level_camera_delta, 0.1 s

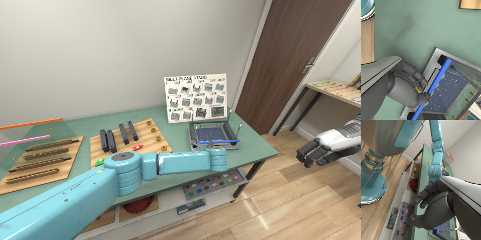R 390 325 204, 0 100 0, -100 0 4, 26, tips 16 26 125, 24 67 126, 6 68 126. L 150 498 403, 29 19 94, 9 -98 17, 14, tips 15 -32 124, 23 -61 125, 6 -61 126. Base. Head 4 39. Camera 557, 0 63 77, 100 0 0

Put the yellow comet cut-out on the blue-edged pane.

R500500500500500500499t500500500i500500500m500500500 L482481484502492493501t500500500i500500500 B500500500 E500500
